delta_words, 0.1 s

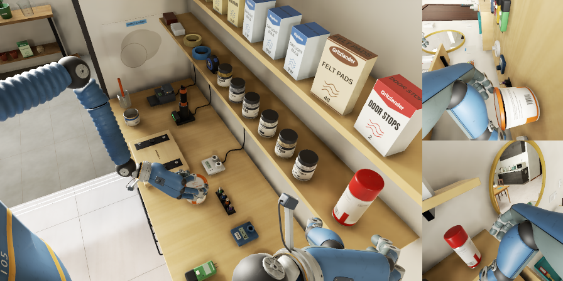R 299 605 277, 33 65 69, 90 0 -43, 99, tips 26 12 198, 42 138 200, 11 137 199, -19 65 106. L -72 1081 754, 69 50 53, -65 10 75, 104, tips 25 -8 198, 41 -143 199, 11 -134 199, -18 -68 90. Camera 2079, 0 73 68, 100 0 0

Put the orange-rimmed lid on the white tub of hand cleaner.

R right 0 tipaway 0 open 1t500500500i500500500m500500500r500500500 L down 9 tipaway 0 close 15t501492500i499508500m500500500r500500500
